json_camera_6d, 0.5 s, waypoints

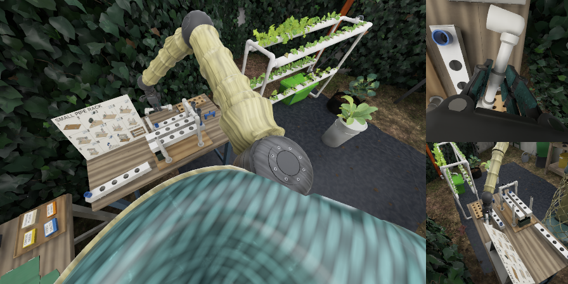R -405 -254 1048, -3 41 91, -23 -89 39, 28. Base. Camera 854, -1 -56 -83
{"arm": {"position": [-0.405, -0.254, 1.048], "rotation": [-0.973, 0.195, -0.124, -0.228, -0.893, 0.388], "gripper": 0.028}, "base": [0.000, 0.000, 0.000]}

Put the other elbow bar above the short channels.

{"arm": {"position": [-0.363, -0.241, 0.920], "rotation": [-0.988, -0.126, 0.094, 0.126, -0.992, -0.013], "gripper": 0.000}, "base": [0.000, 0.000, -0.001]}
